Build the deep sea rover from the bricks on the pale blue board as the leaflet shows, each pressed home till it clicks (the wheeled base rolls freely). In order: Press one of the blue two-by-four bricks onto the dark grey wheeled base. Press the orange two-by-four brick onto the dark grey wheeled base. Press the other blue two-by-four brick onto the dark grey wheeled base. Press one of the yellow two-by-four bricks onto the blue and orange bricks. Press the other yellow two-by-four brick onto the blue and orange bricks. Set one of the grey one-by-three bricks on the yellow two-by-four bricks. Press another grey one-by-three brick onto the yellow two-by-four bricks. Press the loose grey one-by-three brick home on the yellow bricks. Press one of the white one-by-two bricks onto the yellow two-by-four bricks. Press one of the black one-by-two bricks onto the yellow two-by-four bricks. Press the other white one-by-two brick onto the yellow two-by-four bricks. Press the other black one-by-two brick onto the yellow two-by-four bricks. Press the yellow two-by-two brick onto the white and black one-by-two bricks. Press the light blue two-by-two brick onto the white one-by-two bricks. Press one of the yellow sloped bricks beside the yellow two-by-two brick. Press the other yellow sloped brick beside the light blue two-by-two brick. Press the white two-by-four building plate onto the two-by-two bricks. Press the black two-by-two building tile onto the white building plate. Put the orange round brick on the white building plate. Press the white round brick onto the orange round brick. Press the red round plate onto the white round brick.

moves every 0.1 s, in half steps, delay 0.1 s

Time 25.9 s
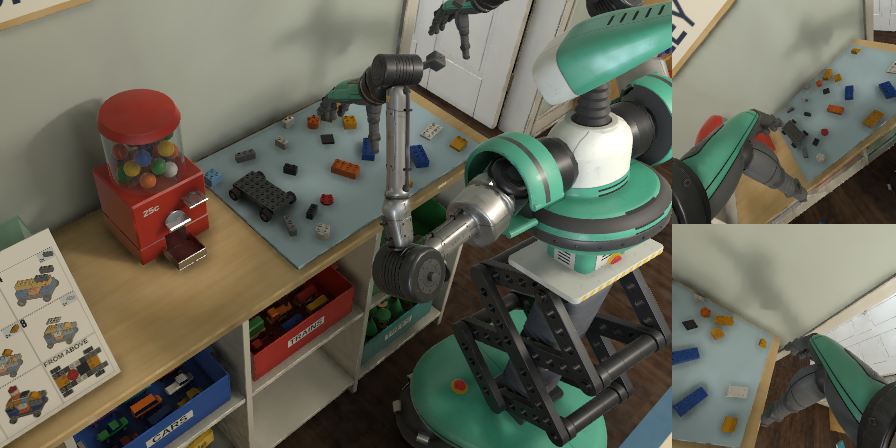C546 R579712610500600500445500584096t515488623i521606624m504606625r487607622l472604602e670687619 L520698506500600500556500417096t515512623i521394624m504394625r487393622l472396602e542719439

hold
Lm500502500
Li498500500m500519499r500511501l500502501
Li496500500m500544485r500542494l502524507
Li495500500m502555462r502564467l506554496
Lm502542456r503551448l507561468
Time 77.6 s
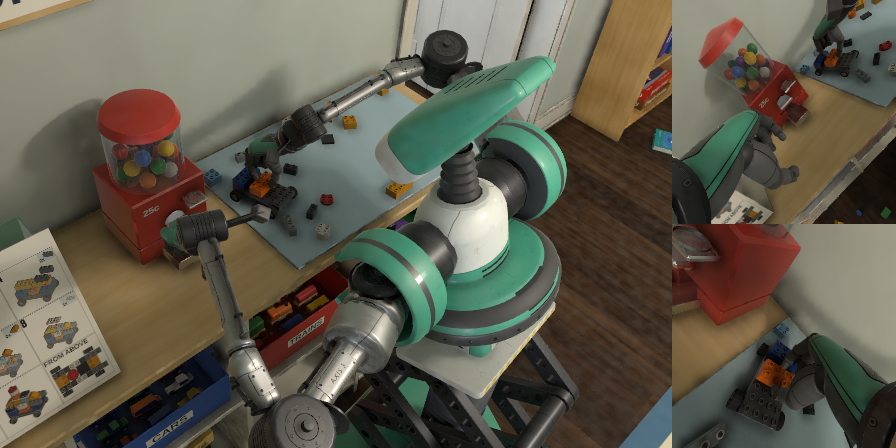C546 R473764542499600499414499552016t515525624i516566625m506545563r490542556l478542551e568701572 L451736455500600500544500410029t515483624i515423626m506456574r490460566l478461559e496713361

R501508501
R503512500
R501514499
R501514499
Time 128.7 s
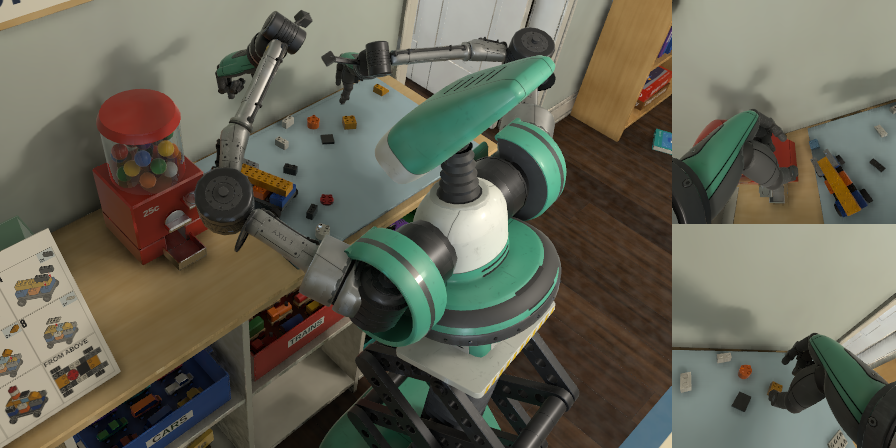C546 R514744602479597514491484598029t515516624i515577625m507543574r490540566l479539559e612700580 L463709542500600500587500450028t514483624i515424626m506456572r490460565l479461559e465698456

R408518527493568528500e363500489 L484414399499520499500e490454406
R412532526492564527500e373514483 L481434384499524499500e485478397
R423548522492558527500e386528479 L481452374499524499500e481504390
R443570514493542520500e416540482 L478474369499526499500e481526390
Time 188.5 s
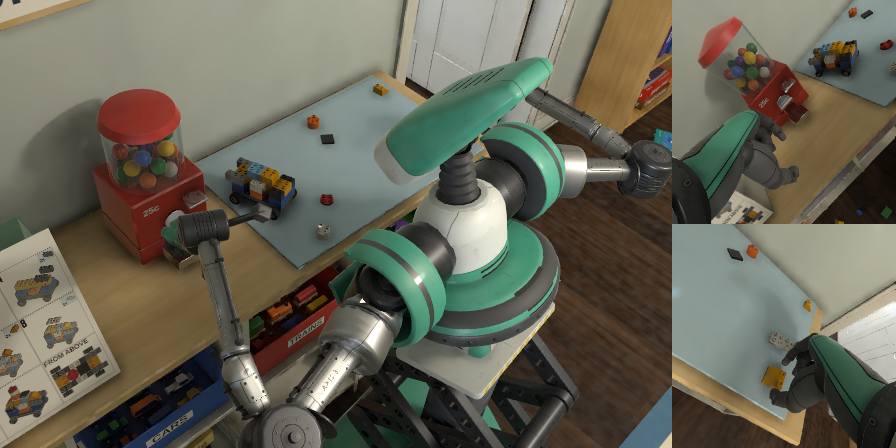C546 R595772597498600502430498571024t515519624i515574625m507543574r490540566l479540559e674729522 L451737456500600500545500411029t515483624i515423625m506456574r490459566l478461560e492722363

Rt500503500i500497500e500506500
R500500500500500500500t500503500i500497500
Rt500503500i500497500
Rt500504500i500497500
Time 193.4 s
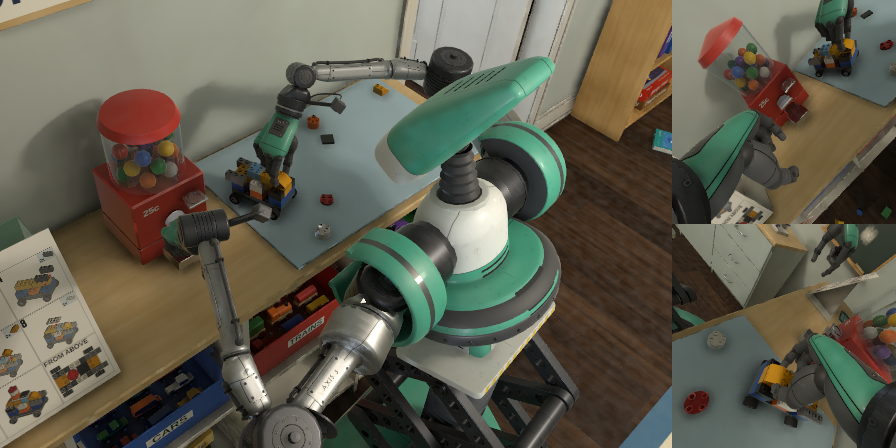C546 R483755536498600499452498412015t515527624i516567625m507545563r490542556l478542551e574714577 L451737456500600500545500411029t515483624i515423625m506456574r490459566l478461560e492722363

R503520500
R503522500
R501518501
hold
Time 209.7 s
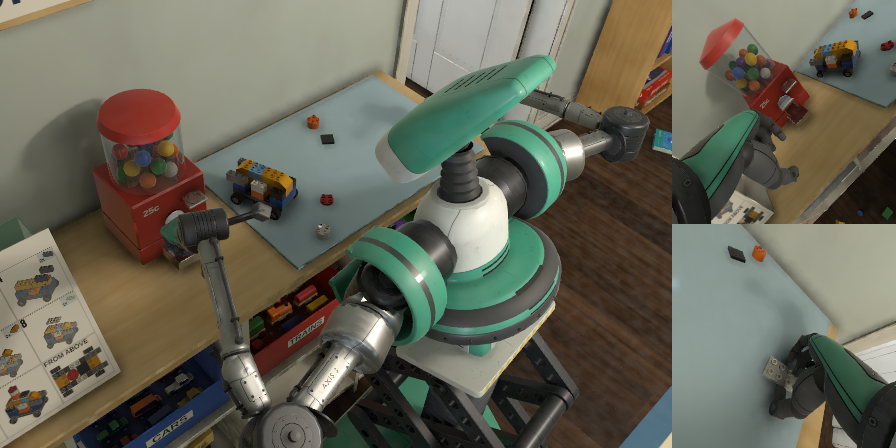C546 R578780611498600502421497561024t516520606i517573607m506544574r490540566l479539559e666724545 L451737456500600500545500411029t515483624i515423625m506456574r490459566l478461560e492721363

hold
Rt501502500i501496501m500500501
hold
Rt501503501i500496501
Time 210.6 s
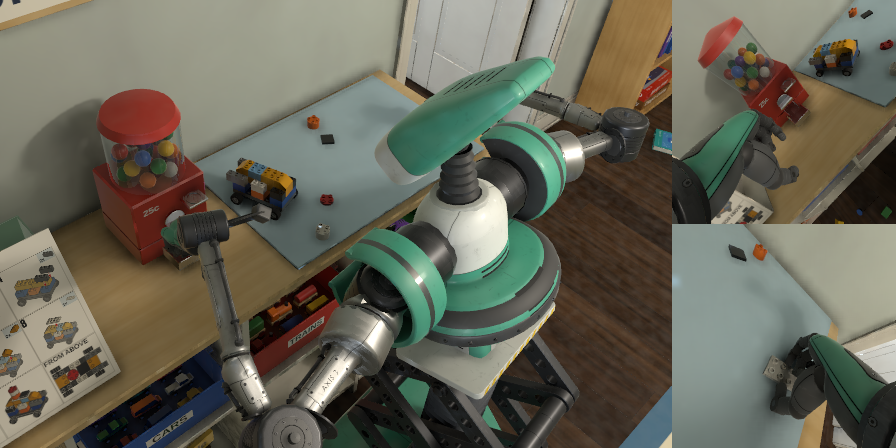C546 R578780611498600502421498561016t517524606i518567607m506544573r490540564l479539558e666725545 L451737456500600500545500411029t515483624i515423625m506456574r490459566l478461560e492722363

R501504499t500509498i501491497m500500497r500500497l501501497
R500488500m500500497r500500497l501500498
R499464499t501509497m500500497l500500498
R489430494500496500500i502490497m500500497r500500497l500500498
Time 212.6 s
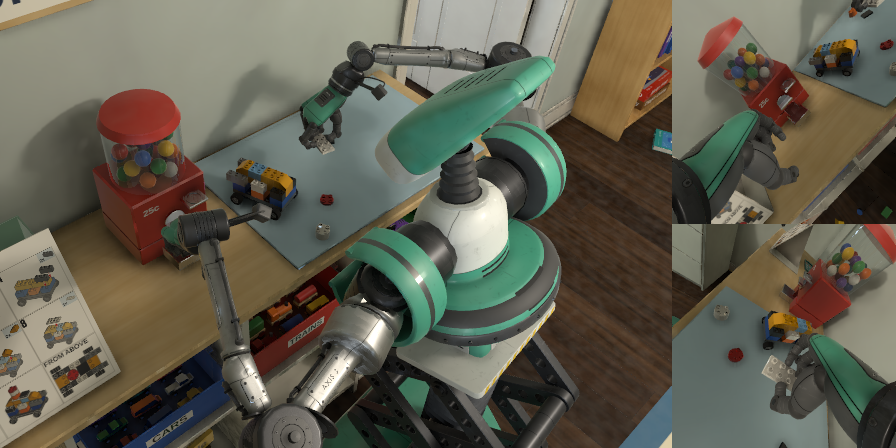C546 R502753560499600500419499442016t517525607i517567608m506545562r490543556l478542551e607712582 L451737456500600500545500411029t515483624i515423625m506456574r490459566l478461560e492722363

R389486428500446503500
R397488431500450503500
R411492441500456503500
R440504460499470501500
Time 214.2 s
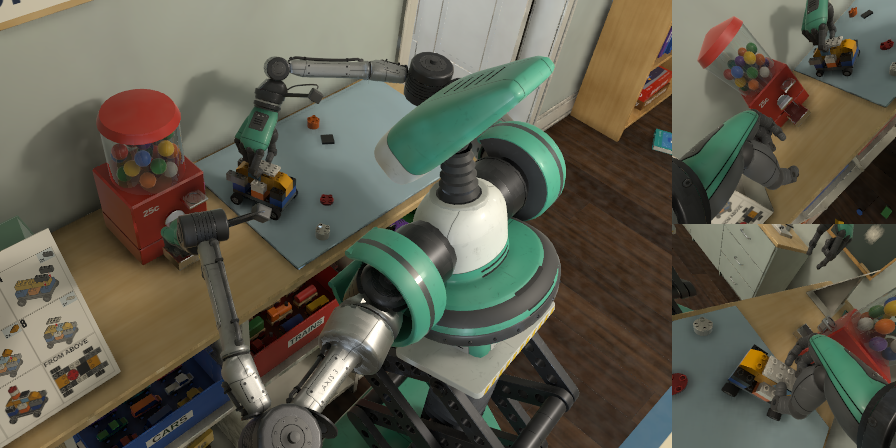C546 R474756541502600499457500410016t516525607i517567608m506545562r490543556l478542551e562714571 L451737456500600500545500411029t515483624i515423625m506456574r490459566l478461560e492722363

R499506499
R499506499
R500508500
R503512500
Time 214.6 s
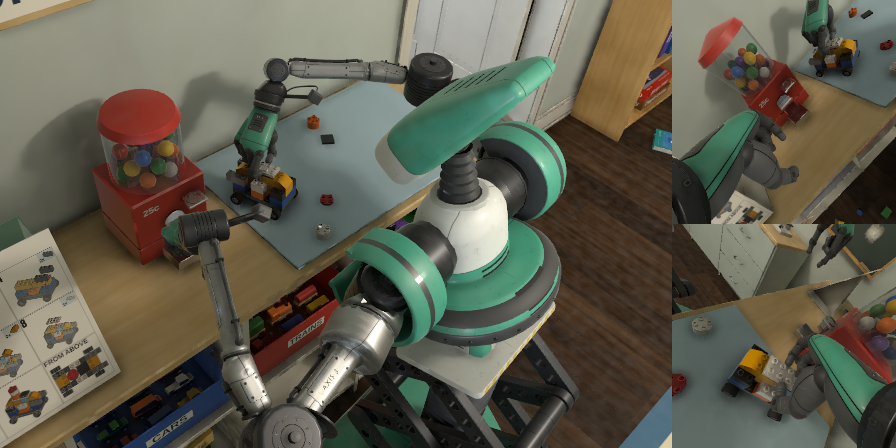C546 R473757541502600499457500410016t517525607i517567607m506545562r490543556l478542551e562714571 L451737456500600500545500411029t515483624i515423625m506456574r490459566l478461560e492722363

hold
R501510501
hold
hold
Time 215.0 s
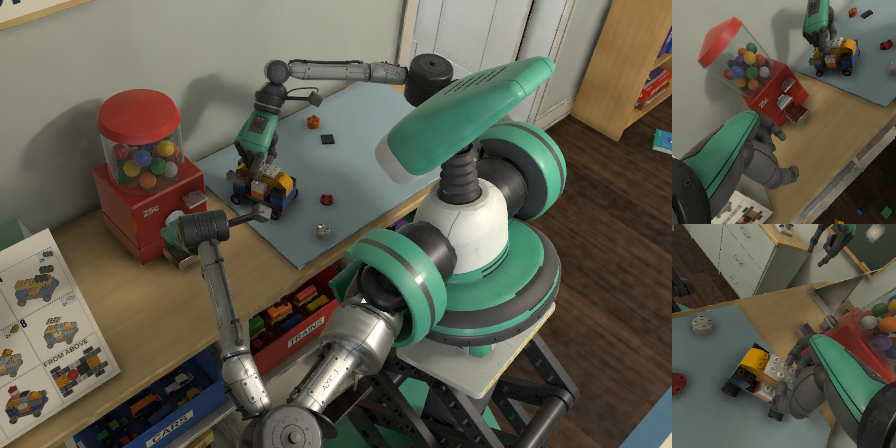C546 R473758541502600499457500410015t517526606i517567607m506545562r490543556l478542551e562715571 L451737456500600500545500411029t515483624i515423625m506456574r490459566l478461560e492722363

hold
hold
hold
R500502500t500509497i502488496m500500501
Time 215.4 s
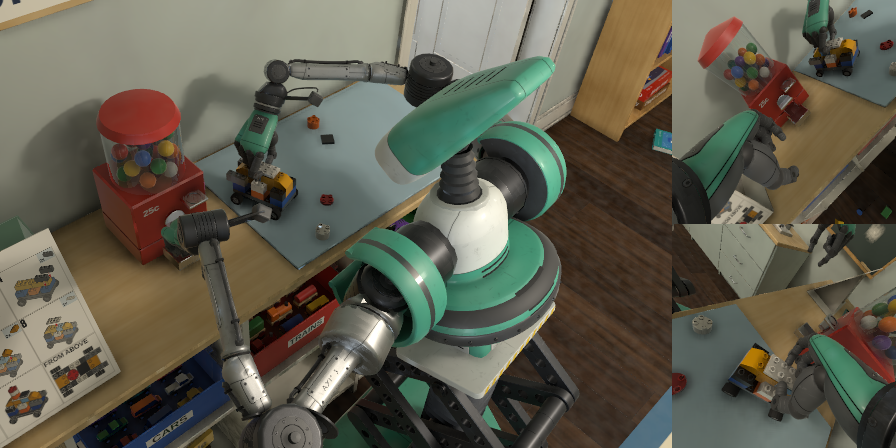C546 R473757541502600499457500410015t517526606i517567607m506545562r490543556l478542551e562715571 L451737456500600500545500411029t515483624i515423625m506456574r490459566l478461560e492722363

R500500500i502489496r500500501
R500498500t500503499i501496499m500500501r500500501
R500496500t500499500i500501500m500500499r500500499
R501488499t500498500m500500499r500500499
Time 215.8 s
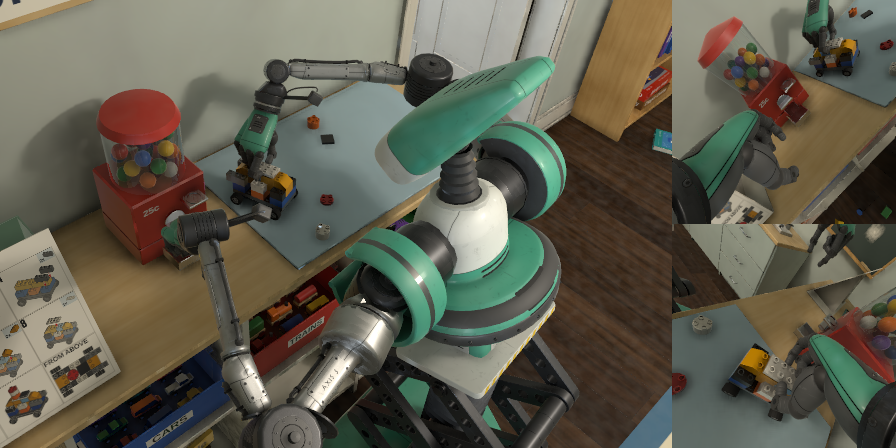C546 R473757541502600499457500410016t517526606i517568607m506545563r490543556l478542551e562715571 L451737456500600500545500411029t515483624i515423625m506456574r490459566l478461560e492722363

R501482499t500497500i500501499
R500478500i500502499
R501480501t501503500i500498501m500499512r500497511l501497509
R501488501501504504500t501505500i500497501
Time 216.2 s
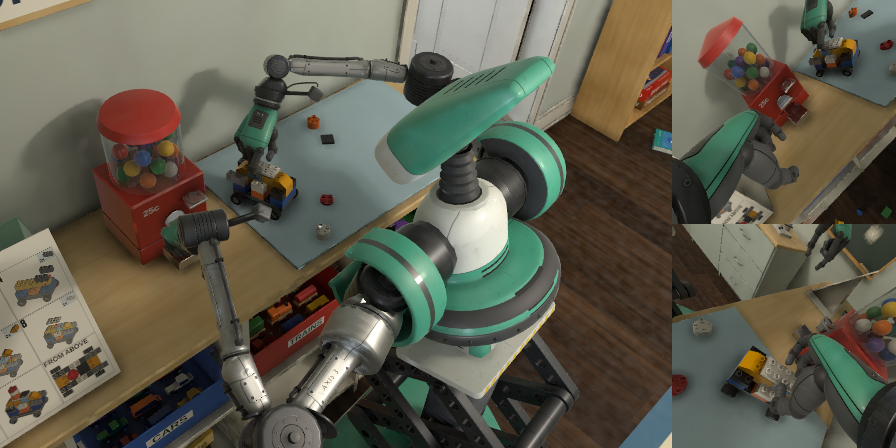C546 R473753541502600499457500410018t517524606i517569607m506544565r490542558l478541552e562713571 L451737456500600500545500411029t515483624i515423625m506456574r490459566l478461560e492722363

R501498501501508507500i500496501
Rt500503500i500495500
R501500501500502503500t500502500i501495500
Rt500502500i501495500
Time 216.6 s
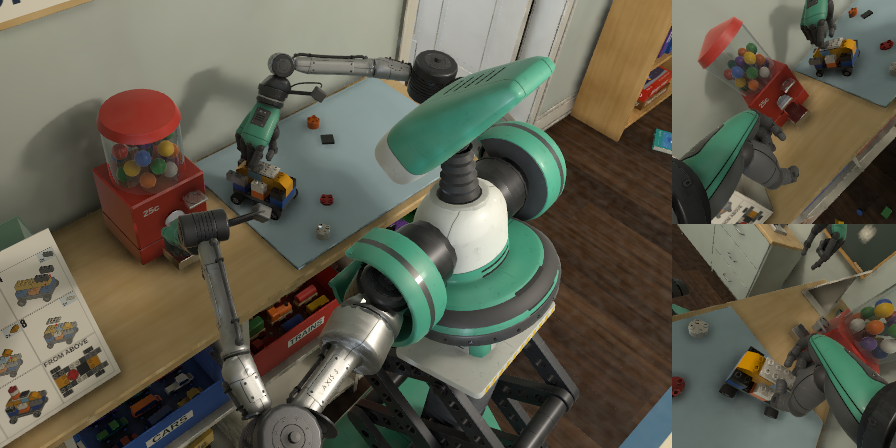C546 R474753541499600499454499411011t518529606i518564608m506544574r490540566l479539559e564713572 L451737456500600500545500411029t515483624i515423625m506456574r490459566l478461560e492722363

R500500500t500502500i501495500
Rt500503500i500495500
Rt500503500i500496500
Rt500504500
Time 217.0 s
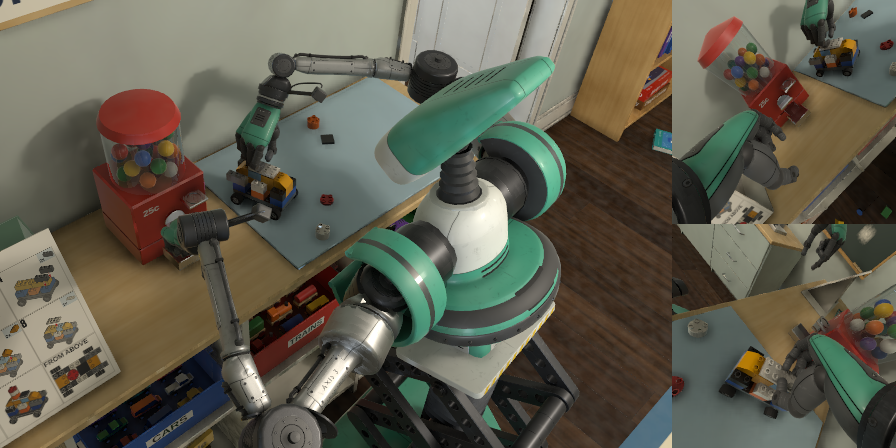C546 R473753541498600499454498411005t518532606i518558608m506544574r490540566l479539560e565713572 L451737456500600500545500411029t515483624i515423625m506456574r490459566l478461560e492722363

Rt500504500
Rt500504500
Rt500503500
R500500500t500501499i500497499r500500499
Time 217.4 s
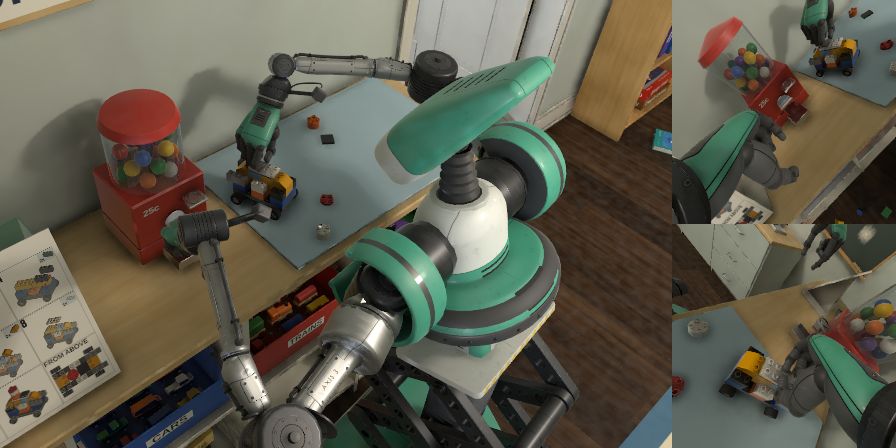C546 R473753541498600499454498411000t518536606i518557608m506544574r490540566l479539560e565713572 L451737456500600500545500411029t515483624i515423625m506456574r490459566l478461560e492722363

R500504500t499500500i500499500e500494500
R500508500t500501499i500498499
R501514499t501505497i501495497m500500497r500501498l500501498
R501518499t501500500i500499500m499500500r500500501l500501500
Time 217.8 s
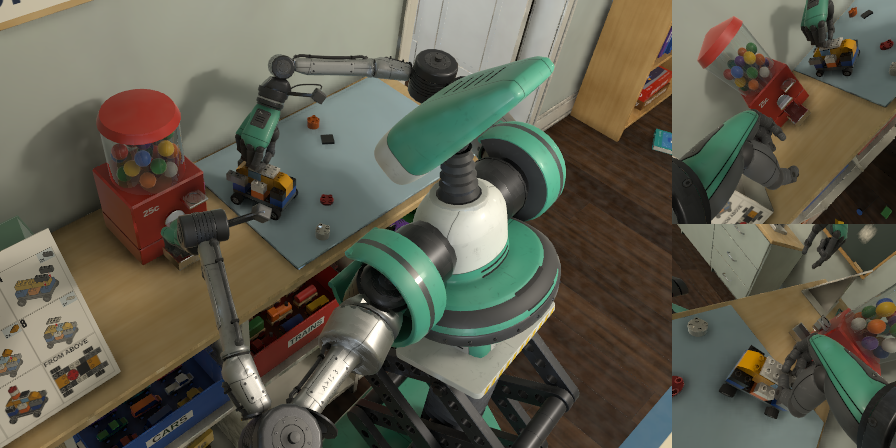C546 R473754541498600499454498411000t517537606i519555607m506544574r490540566l479539559e565713572 L451737456500600500545500411029t515483624i515423625m506456574r490459566l478461560e492722363

R501524501t500500501i499502502m500500501r500500501l500500501
R501532501t500498503i499505503m500500502
R500540503t500498504i499505504
R499544501t500496503
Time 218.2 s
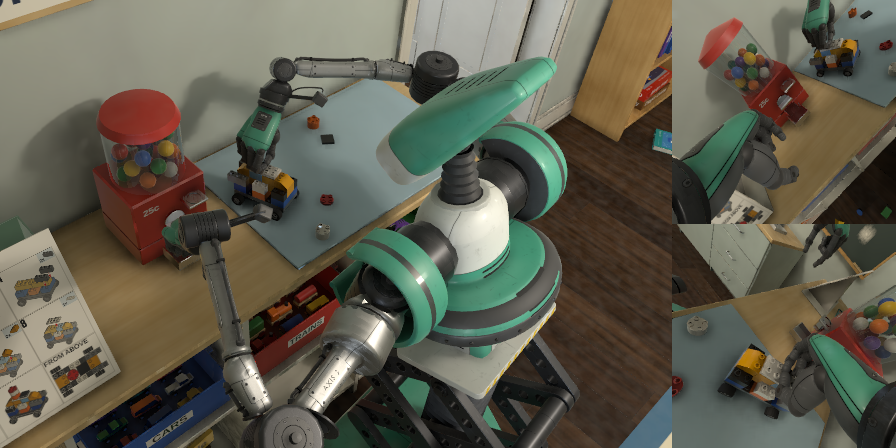C546 R474756541497600499454498411000t518540603i519553605m506543574r490540566l479539560e565714572 L452737456499600500545500411029t515483624i515423625m506456574r490459566l478461560e492722363

R500544500t500499502i499501502m500500499r500500499l500500499
Rt500501501i500498501m500500497r500500497l500500497
Rt501505500i501496500l501500497
Rt501506500i500495500m500500497r500500497
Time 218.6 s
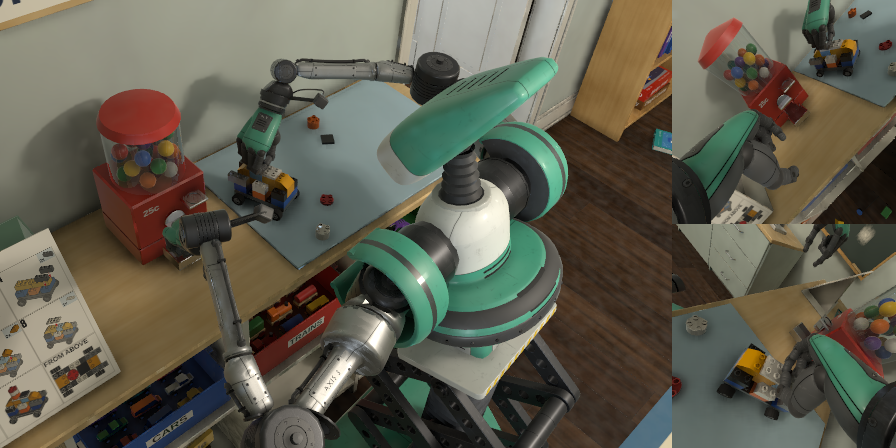C546 R473756541496600499454497411000t518540601i520552603m506544572r490540564l479539558e565715573 L452737455499600500545500411029t515483624i515423625m506456574r490459566l478461560e492722363

Rm500500497r500500497l501501497
Rm500500497
Rm500500497r500500497
Rm500500497r500500497l500500498
R500538503
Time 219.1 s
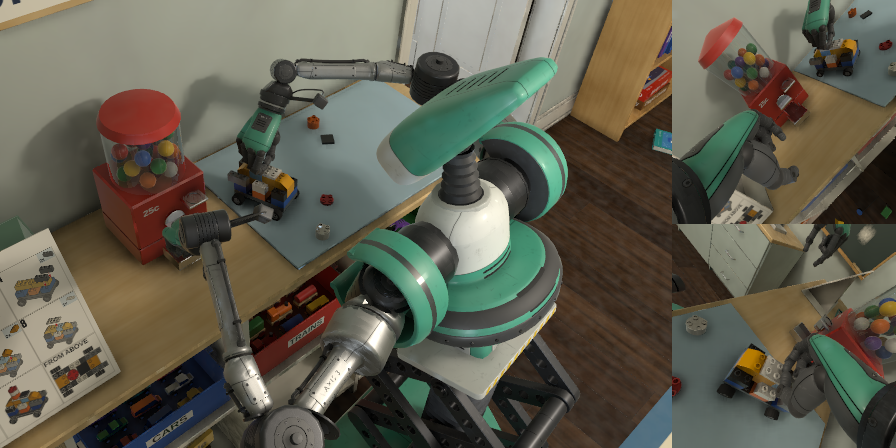C546 R473756541496600499454498411000t517540601i520552603m507544568r490540561l479540555e565715573 L452737455499600500545500411029t515483624i515423625m506456574r490459566l478461560e492722363

R500526503m500500497r500501497l500500498
R498512504
R498500504
R501488504i500496500m500501498r499501499l500501499
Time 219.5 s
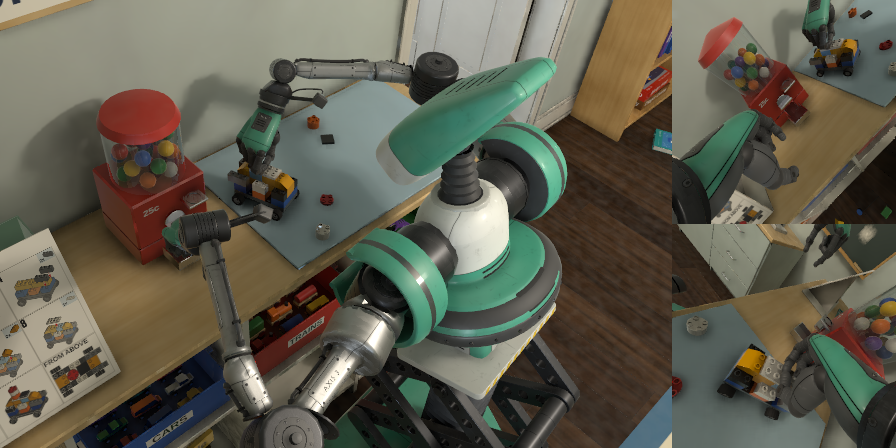C546 R473756541497600499454498411000t517540602i520552604m507544565r490541557l479540552e565715572 L452737455500600500545500411029t515483624i515423625m506456574r490459566l478461560e492722363

R504472507500502500500t501504499i500498500e506480500
R511462515500508500500t501503499i500499500
R529480541500522500500t500497502i499505501m500500502r500500501l500500501
R549504572500536500500t499487503i498516502m500499507r500499504l501498503
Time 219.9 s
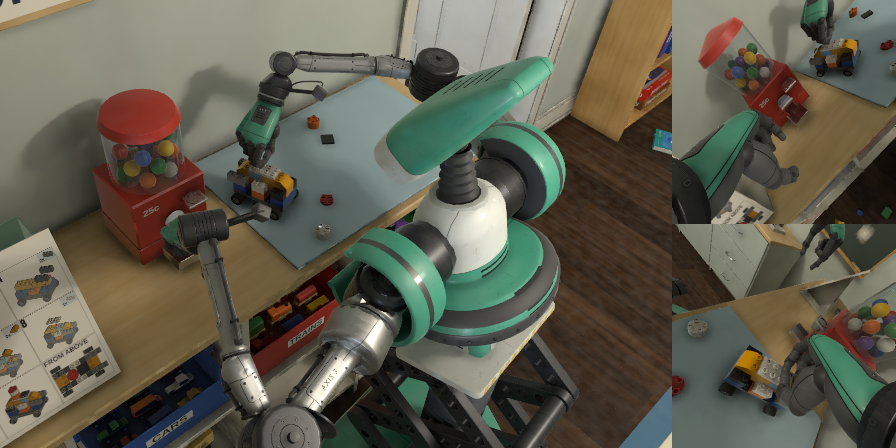C546 R474751543498600499452498412000t517541604i519552606m507545563r490542557l478541552e566711573 L451736456500600500545500411029t515483624i515423625m506456574r490459566l478461560e492722363

R565518595500544500500t498479502i497519501m500499506r500499509l500499504e600502539
R570518604500548500500t498482502i497518501m499499508e605500532
R570518604500552500500t500489500l500500502e605502523
R570520604499552499500t500495499i499505500m500500504r500500502l500500502e603504515
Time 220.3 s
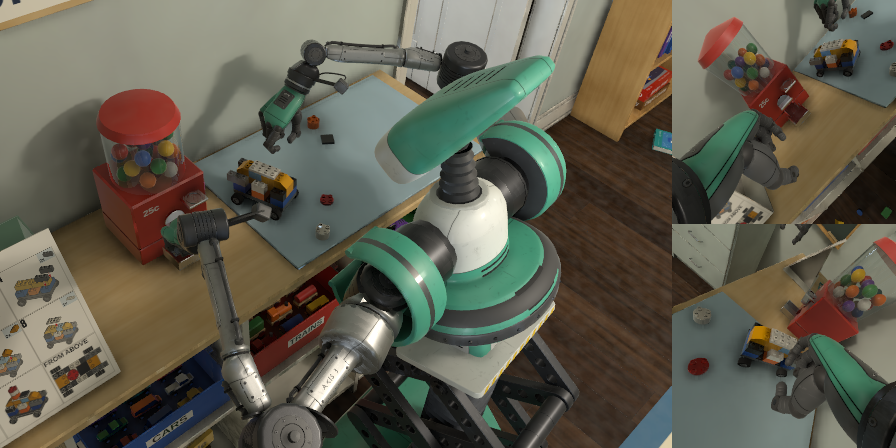C546 R485753560498600500429498429020t516523607i517571607m506543570r490540564l478540555e584711580 L451737456500600500545500411029t515483624i515423625m506456574r490459566l478461560e492722363

R570520604500552500500
R570520604500550500500l500500502
R567528601500548500500
R562538592501544499500
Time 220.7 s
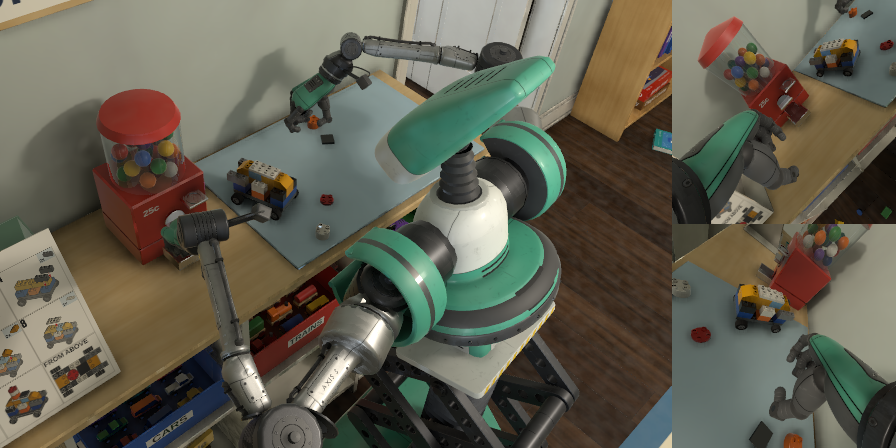C546 R500757582498600500409498460027t516518606i516576608m506543574r490540566l478540557e604713582 L451737456500600500545500411029t515483624i515423625m506456574r490459566l478461560e492722363

R546556569501534499500l501500501
R530570545500524500500e527516497
R516568523500512500500e510512499
R505550509l500499501
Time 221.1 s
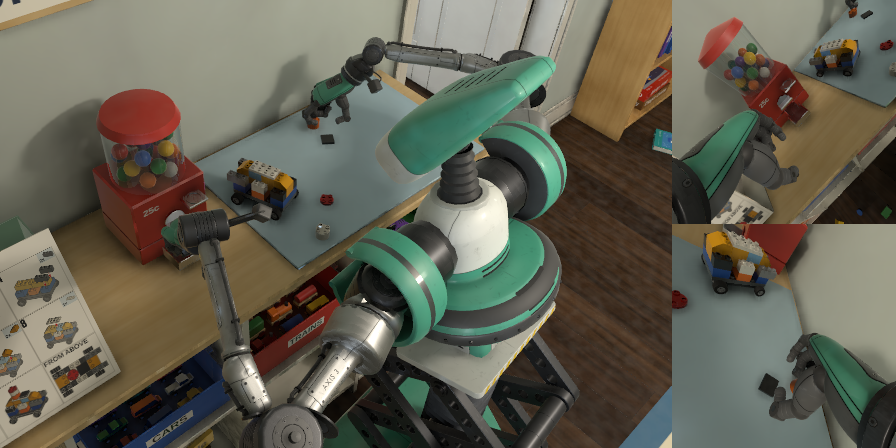C546 R509767597498600500401498484027t516518606i516576607m506543574r490540566l479540559e614717582 L451737456500600500545500411029t515483624i515423625m506456574r490459566l478461560e492722363

R501524501
R501510499
hold
hold
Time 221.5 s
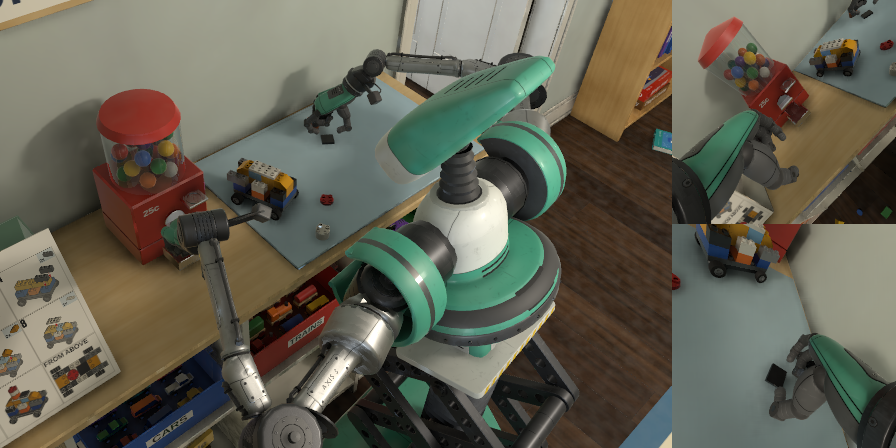C546 R510774598498600500401498485027t516518606i516576607m506543574r490540566l478539560e615718582 L451737456500600500545500411029t515483624i515423625m506456574r490459566l478461560e492722363

R499514499
R499528499t500502500i500498500
R499534499
R500530500t500501500
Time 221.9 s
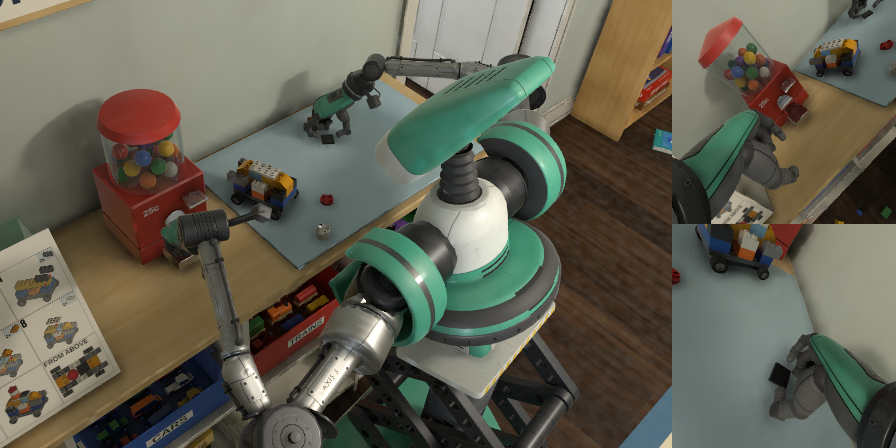C546 R510778598498600500401498485026t516519606i516575608m506543574r490540566l478539560e614719582 L451737456500600500545500411029t515483624i515423625m506456574r490459566l478461560e492722363

R500518500t501504500i501495500
hold
hold
Ri500496501
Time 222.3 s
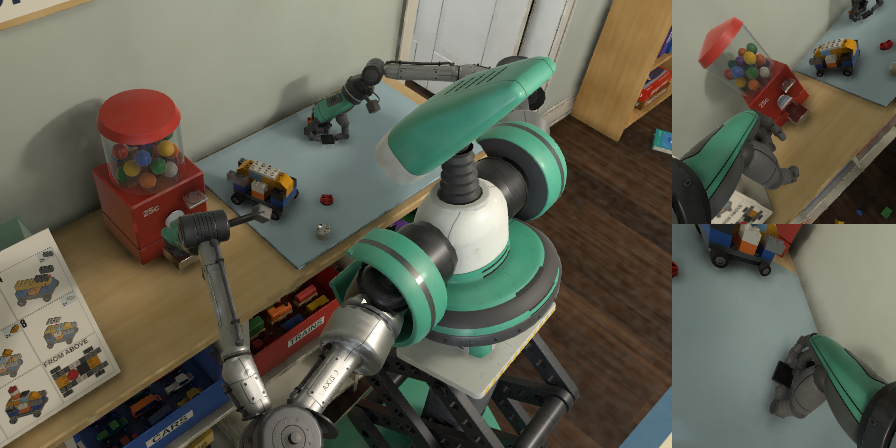C546 R510780598497600501401497486021t516522606i517570607m506543574r490540566l478539560e614720582 L451737456500600500545500411029t515483624i515423625m506456574r490459566l478461560e492722363

Ri500496501
Rt501502501i500496501
Rt501504501i501496501
Rt500501500i500499500
Rt500504499i500497499m500500498r500500498l501501498
Rt501508497i501493497m500500497r500500497
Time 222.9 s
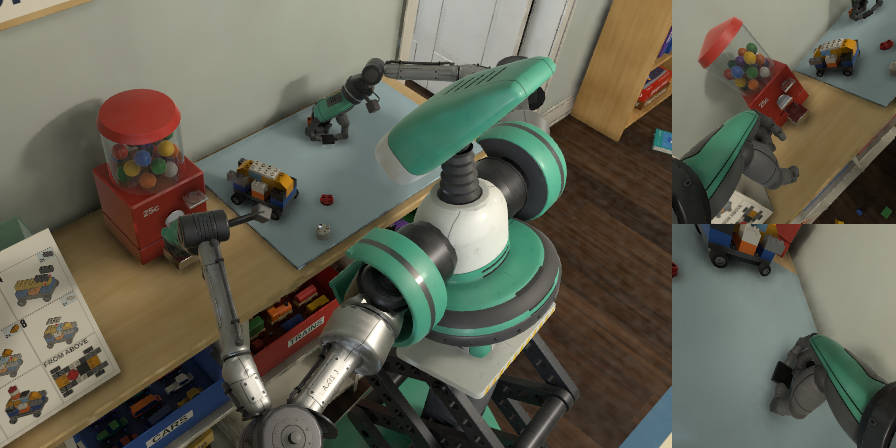C546 R510780598497600501401498486017t517523606i518567607m506543574r490540566l478539560e614720582 L451737456500600500545500411029t515483624i515423625m506456574r490459566l478461560e492722363

Rt501509498m500500497l501501497
R500504500t501509498i502491497m500500497r500500497
R500488500m500500497r500500497l501500498
R499466499m500500497r500500497l500500498
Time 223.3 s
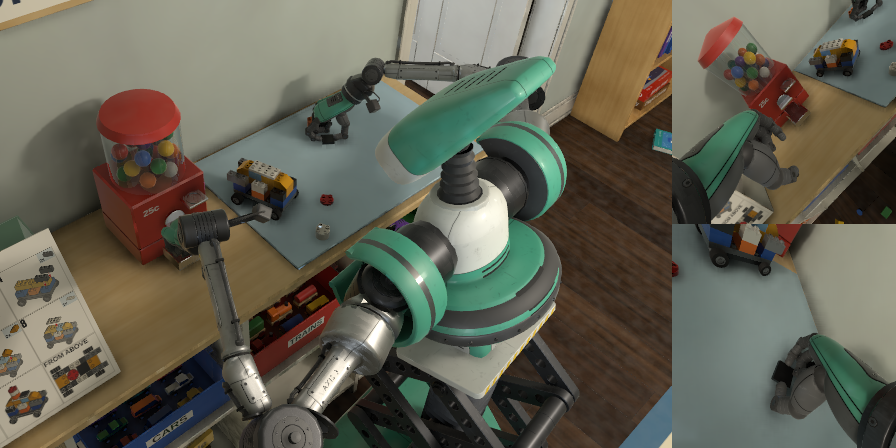C546 R510780598498600501401498485016t517525606i518567607m506543570r490540563l479540556e614720582 L451737456500600500545500411029t515483624i515423625m506456574r490459566l478461560e492722363

R493432490500496500500
R483410475500488500500t500509496i501491496m500500497r500500497l500500498e486472502
R461412449500474500500e466468504
R441430424500462500500m500500497r500501497l500501498
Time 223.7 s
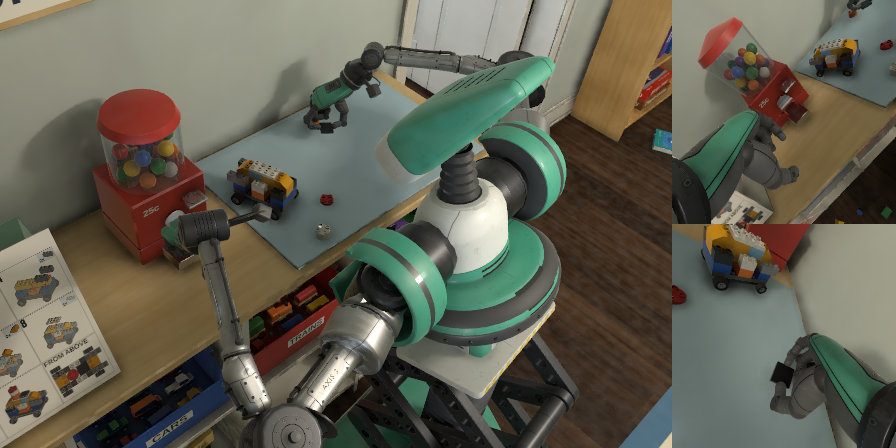C546 R508766595498600500402498480016t517525607i518567607m507544567r490540560l479540554e613717582 L451737456500600500545500411029t515483624i515423625m506456574r490459566l478461560e492722363

R428452406499452499500
R424468399499448499500m500501498r500501498l500501498
R423476394500446500500e400490494
R423474394500446500500e395488485
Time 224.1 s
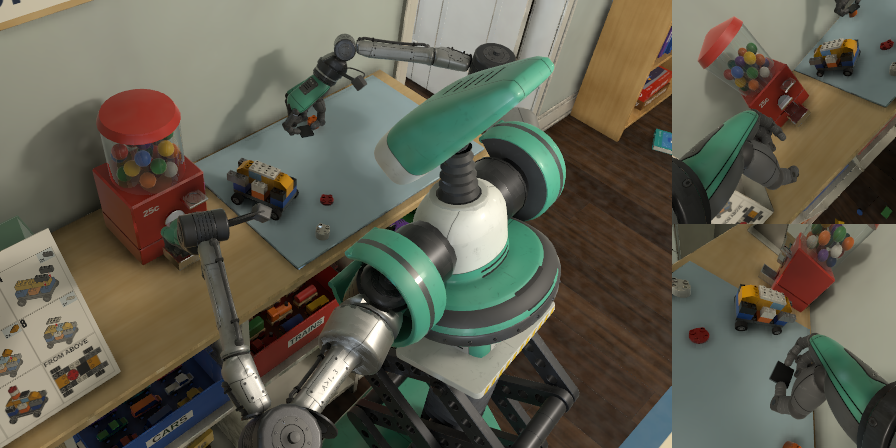C546 R493757575499600500414499449016t517525607i518567607m507544564r490541557l478541552e598713582 L451737456500600500545500411029t515483624i515423625m506456574r490459566l478461560e492722363

R423472394500448500500m500501499r500501499l500501499e389490476
R424476396500448500500e386496466
R428478403499452501500e393498459
R437482416499458501500r499502499e404496454
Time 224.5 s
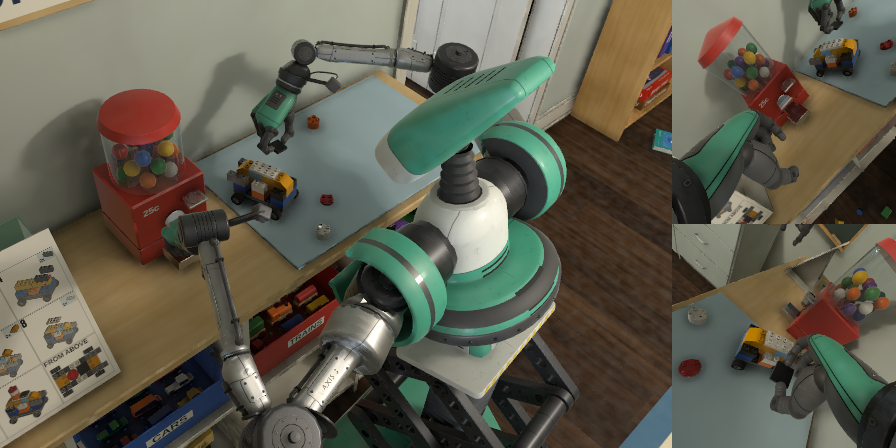C546 R478752554499600500439499421016t517525607i518567607m506545563r490542556l478542551e576711578 L451737456500600500545500411029t515483624i515423625m506456574r490459566l478461560e492722363

R460502444500472500500
R479514471500486500500
R495518491500496500500
R499506499
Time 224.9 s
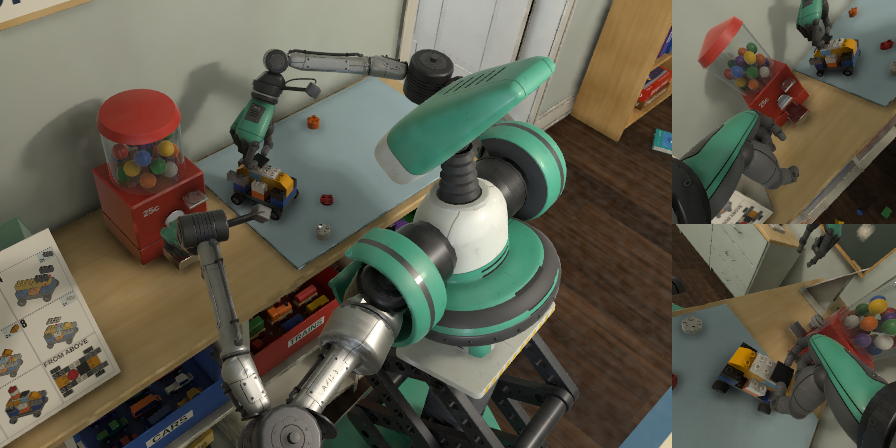C546 R470752543499600499454499411016t517525607i518567607m506545563r490543555l478542551e562712570 L451737456500600500545500411029t515483624i515423625m506456574r490459566l478461560e492722363

hold
R500500500
hold
R500502500500498494500
R500502500499496490500
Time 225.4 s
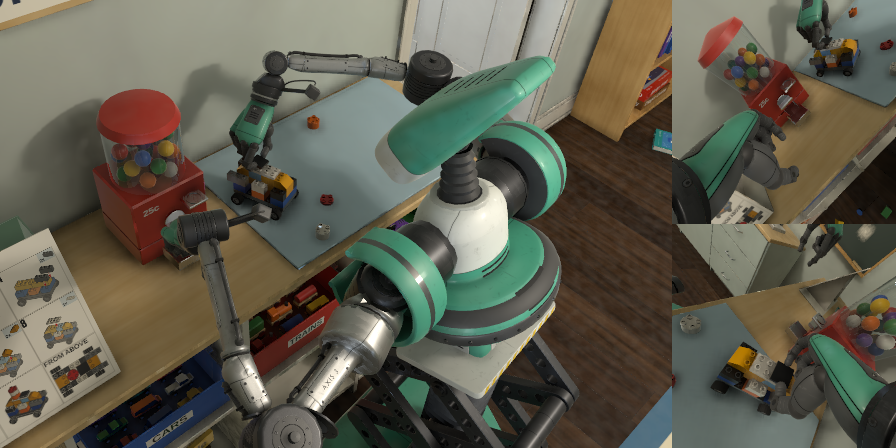C546 R470753543499600499454499411016t517525607i518567607m506545563r490543555l478542551e561712570 L451737456500600500545500411029t515483624i515423625m506456574r490459566l478461560e492722363

R497502500501494486500
R497502500499496484500
R497502497499496484500
R497502497501496486500
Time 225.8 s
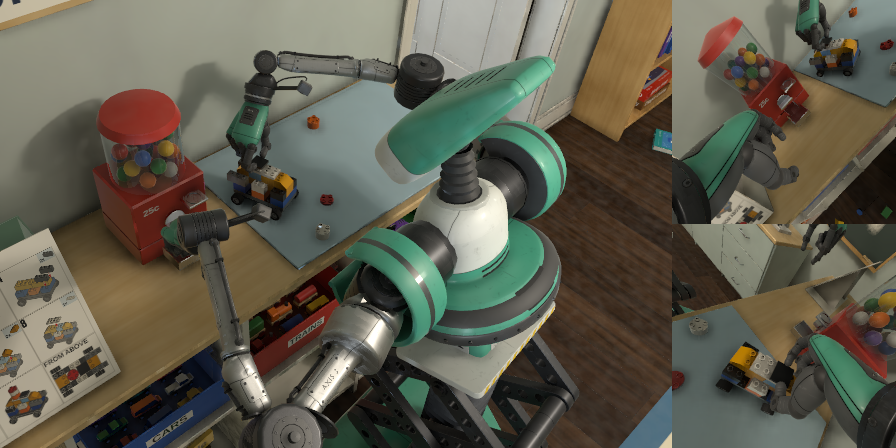C546 R470754543509600499457503410016t517525607i518567607m506545563r490543555l478542551e556712566 L451737456500600500545500411029t515483624i515423625m506456574r490459566l478461560e492722363

R497502497
R499504499
R500504500
R499506499
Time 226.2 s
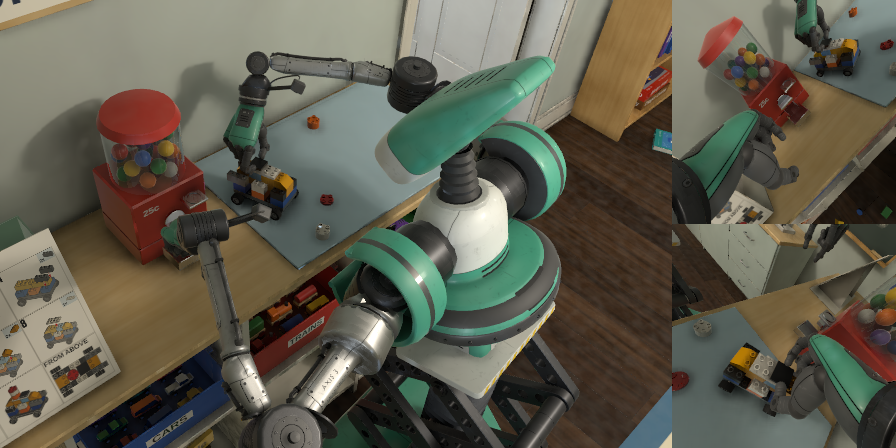C546 R470754542514599500459506409016t517525607i518567607m506545563r490543555l478542551e553712563 L451737456500600500545500411029t515483624i515423625m506456574r490459566l478461560e492722363

R499506499
R499508499
R499512499
R500514500
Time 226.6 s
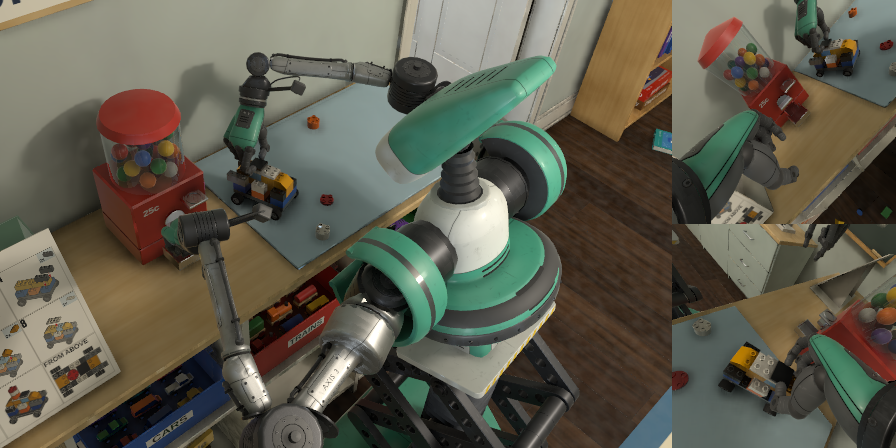C546 R470755543514599500458506409017t517525607i518567607m506545563r490543555l478542551e552712563 L451737456500600500545500411029t515483624i515423625m506456574r490459566l478461560e492722363

hold
Ri501491497
hold
hold
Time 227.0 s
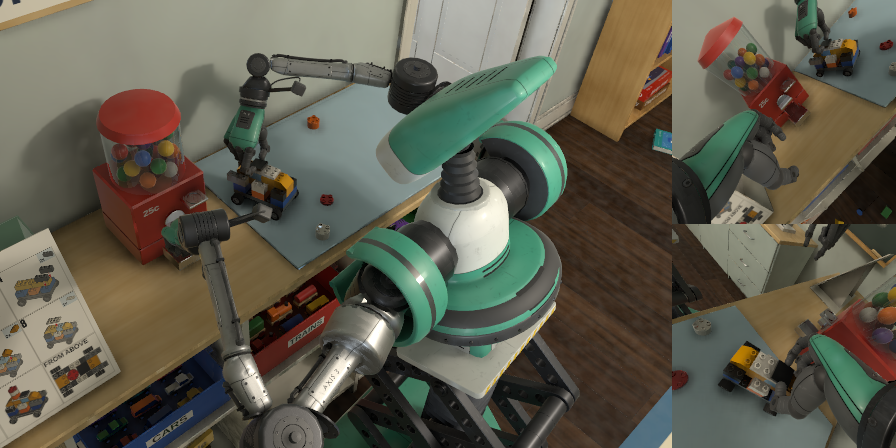C546 R470756543513599500458506409017t517525606i518567607m506545563r490543555l478542551e552713563 L452737456500600500545500411029t515483624i515423625m506456574r490459566l478461560e492722363

hold
hold
R500504497
R499500499
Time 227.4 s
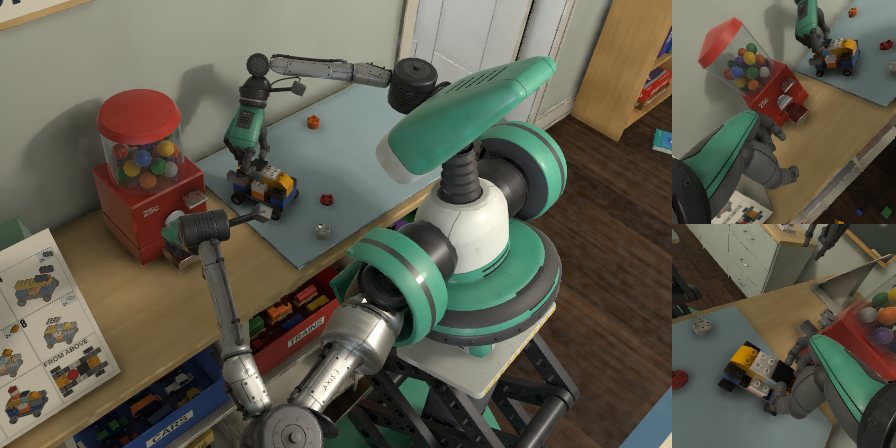C546 R470756543513599500458506409017t517525606i518567607m506545563r490543555l478542551e552713563 L451737456500600500545500411029t515483624i515423625m506456574r490459566l478461560e492722363

R499492499
R499484499
R501484499
hold
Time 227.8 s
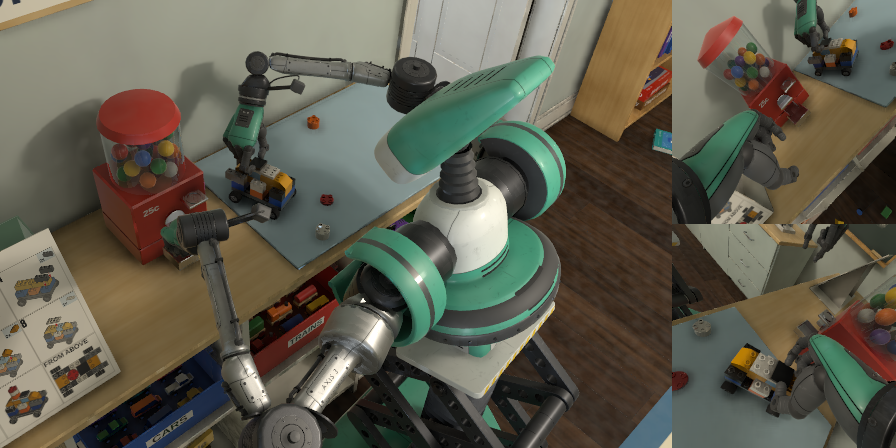C546 R470754542514599500459506409016t517525607i518567608m506545563r490543555l478542551e552712563 L451737456500600500545500411029t515483624i515423625m506456574r490459566l478461560e492722363

hold
hold
hold
hold
R500506500
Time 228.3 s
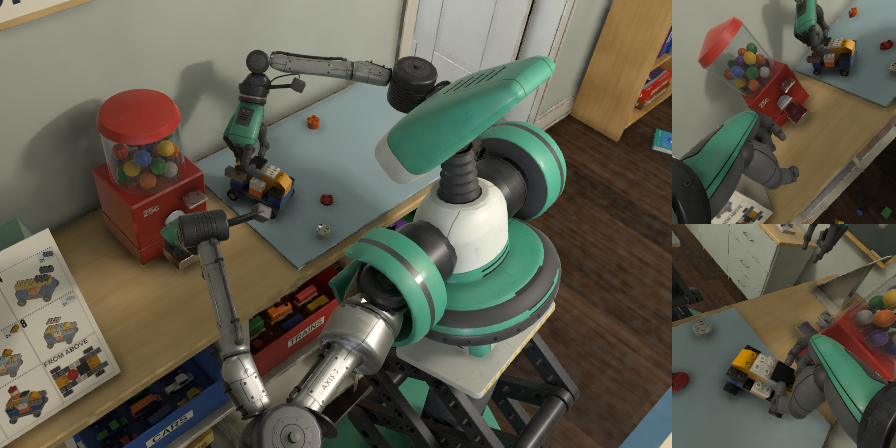C546 R470753543514599500458506409016t517525607i518567608m506545563r490543555l478542551e552712563 L451737456500600500545500411029t515483624i515423625m506456574r490459566l478461560e492722363

R500514500
R500518500499500499500
R500514500
hold
